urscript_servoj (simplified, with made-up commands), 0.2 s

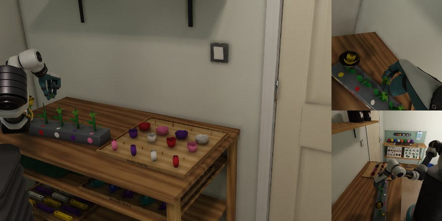R joints 49 -12 75 -26 -90 22, 641 -178 190, 0 -1 -100, 92 -40 0, 9, tips 15 33 124, 24 57 126, 6 57 125, -10 41 60, -21 41 54. Torso joints 380. Base. Camera -957 -462 693, 92 -14 -37, -17 -98 -5
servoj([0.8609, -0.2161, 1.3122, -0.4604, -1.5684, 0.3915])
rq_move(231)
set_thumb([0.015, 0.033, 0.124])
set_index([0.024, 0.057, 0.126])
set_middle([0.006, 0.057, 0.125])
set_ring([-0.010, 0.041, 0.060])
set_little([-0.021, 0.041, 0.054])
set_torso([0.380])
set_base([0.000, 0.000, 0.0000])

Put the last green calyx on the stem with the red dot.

servoj([0.8745, -0.2309, 1.2926, -0.4586, -1.5604, 0.3797])
rq_move(255)
set_thumb([0.016, 0.040, 0.123])
set_index([0.023, 0.053, 0.125])
set_middle([0.006, 0.054, 0.125])
set_little([-0.021, 0.040, 0.055])
